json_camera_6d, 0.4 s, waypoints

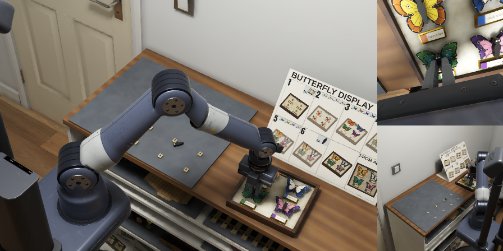R 206 201 1744, -2 69 73, 87 38 -33, 10. Base. Camera 1443, 3 -69 -72
{"arm": {"position": [0.206, 0.201, 1.744], "rotation": [0.500, -0.624, 0.600, 0.866, 0.376, -0.331], "gripper": 0.010}, "base": [0.000, 0.000, 0.000]}

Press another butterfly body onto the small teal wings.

{"arm": {"position": [0.205, 0.207, 1.750], "rotation": [0.500, -0.623, 0.601, 0.866, 0.376, -0.330], "gripper": 0.000}, "base": [0.000, 0.000, 0.000]}
